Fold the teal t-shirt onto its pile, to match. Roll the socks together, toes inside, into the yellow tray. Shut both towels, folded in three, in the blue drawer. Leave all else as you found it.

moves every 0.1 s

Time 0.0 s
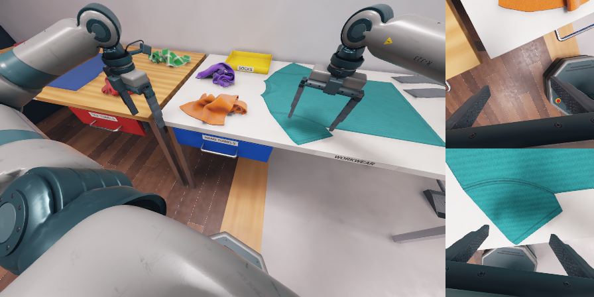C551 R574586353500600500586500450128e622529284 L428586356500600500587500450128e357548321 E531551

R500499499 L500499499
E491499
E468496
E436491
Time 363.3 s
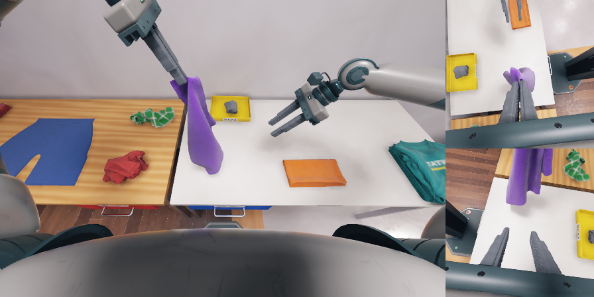C557 R543607343443582499499500600045e649545293 L470557343537593501502500400004e370526318 E500557

hold
L499499498
hold
hold
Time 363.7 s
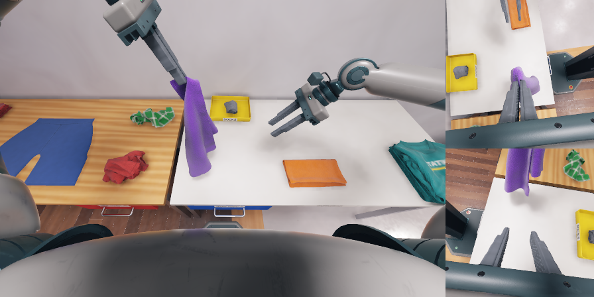C557 R543607343442582499499500600045e649545292 L470557343537593501501500400004e370526318 E500557

R499498499
R498498499
hold
hold
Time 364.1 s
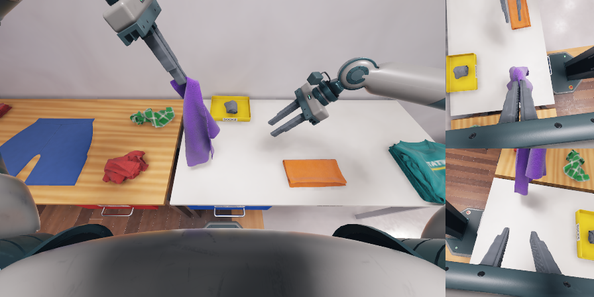C557 R543607343443582499499500600045e649544293 L470557343537593501501500400004e370526318 E500557

hold
L499499498
hold
hold
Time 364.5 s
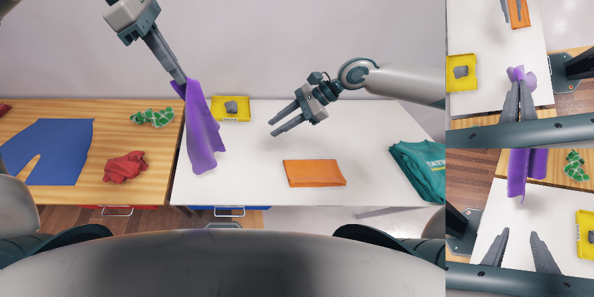C557 R543607343443582499499500600045e649544293 L470557343537593501502500400004e370526318 E500557

hold
hold
hold
hold
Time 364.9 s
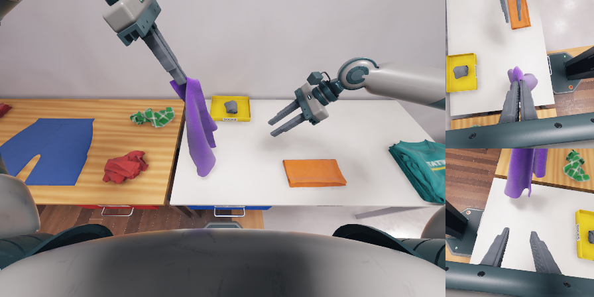C557 R543607343443582499499500600045e649544293 L470557343537593501502500400004e370526318 E500557

hold
hold
hold
hold
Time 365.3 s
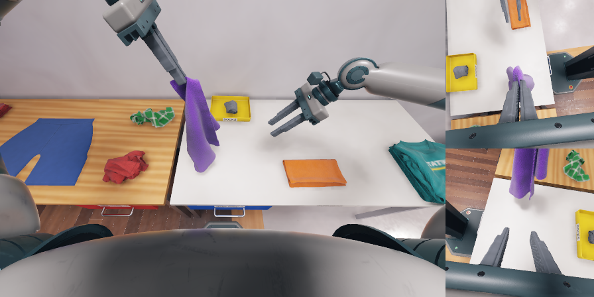C557 R543607343443582499499500600045e649544293 L470557343537593501502500400004e370526318 E500557

hold
hold
hold
hold
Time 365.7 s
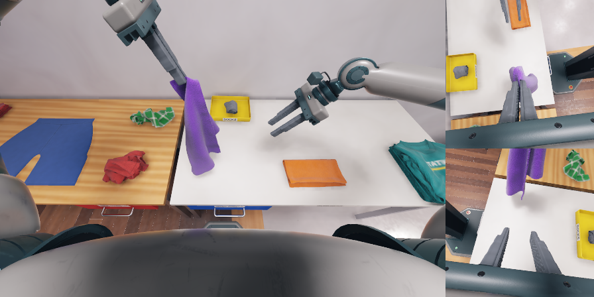C557 R543607343443582499499500600045e649544293 L470557343537593501502500400004e370526318 E500557

hold
hold
hold
hold
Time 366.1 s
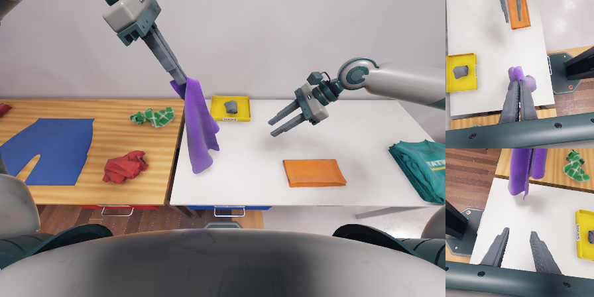C557 R543607343443582499499500600045e649544293 L470557343537593501502500400004e370526318 E500557

hold
hold
hold
hold
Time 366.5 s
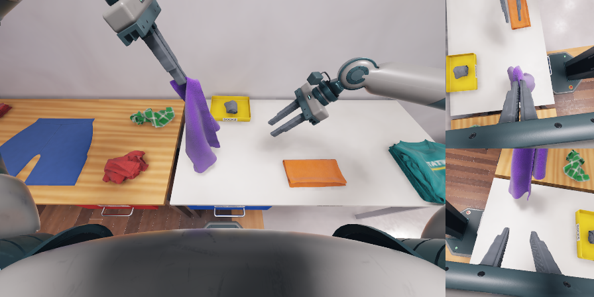C557 R543607343443582499499500600045e649544293 L470557343537593501502500400004e370526318 E500557

hold
hold
hold
hold
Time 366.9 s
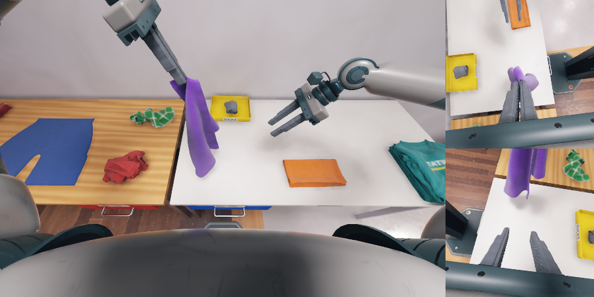C557 R543607343443582499499500600045e649544293 L470557343537593501502500400004e370526318 E500557

hold
hold
hold
hold
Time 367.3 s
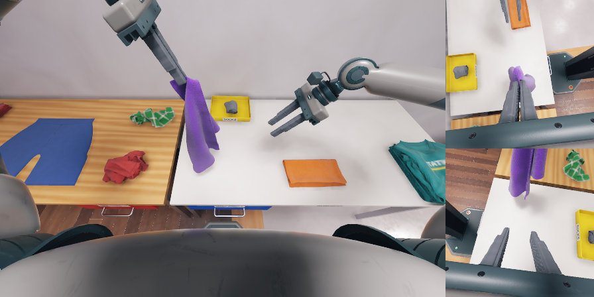C557 R543607343443582499499500600045e649544293 L470557343537593501502500400004e370526318 E500557

hold
hold
hold
hold
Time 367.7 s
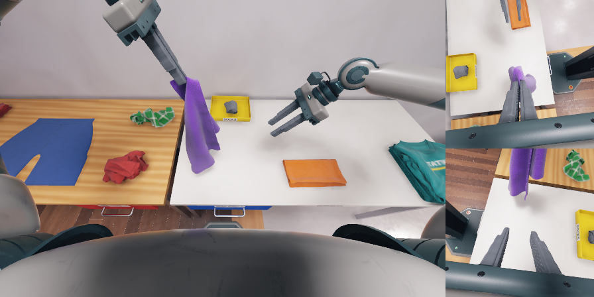C557 R543607343443582499499500600045e649544293 L470557343537593501502500400004e370526318 E500557

hold
hold
hold
hold
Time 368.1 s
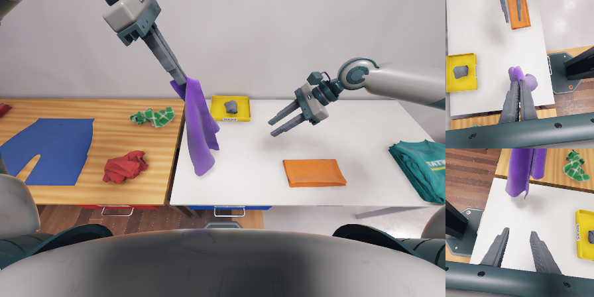C557 R543607343443582499499500600045e649544293 L470557343537593501502500400004e370526318 E500557

hold
hold
hold
hold
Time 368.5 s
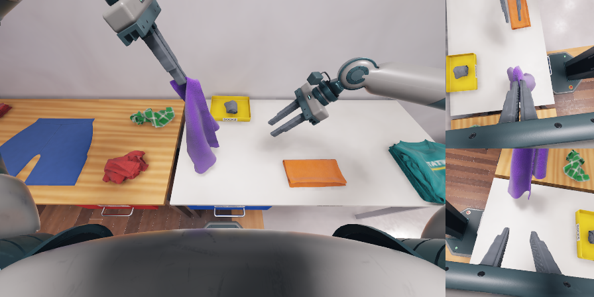C557 R543607343443582499499500600045e649544293 L470557343537593501502500400004e370526318 E500557

hold
hold
hold
hold
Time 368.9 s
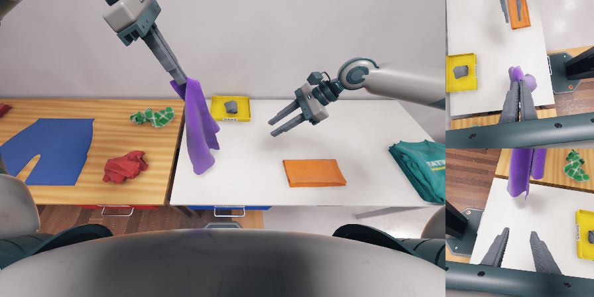C557 R543607343443582499499500600045e649544293 L470557343537593501502500400004e370526318 E500557

hold
hold
hold
hold
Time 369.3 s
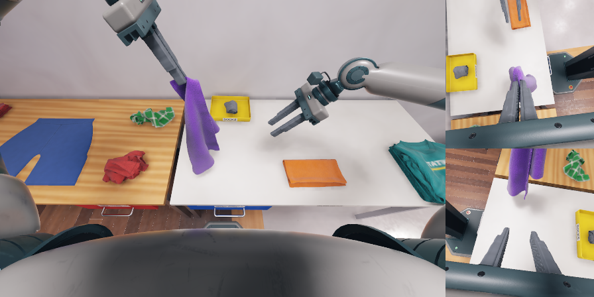C557 R543607343443582499499500600045e649544293 L470557343537593501502500400004e370526318 E500557

hold
hold
hold
hold
